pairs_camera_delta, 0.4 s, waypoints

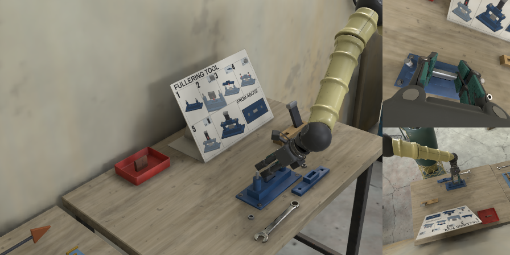R 247 122 1568, -46 41 79, 69 -39 61, 49. Base. Camera 988, -5 -86 -50

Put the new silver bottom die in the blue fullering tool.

position x=+0 y=+6 z=+4 rotation rx=+0.0 ry=+0.0 rz=+0.1 grip=-15 | base forward=+0 left=+0 turn_left=+0.0
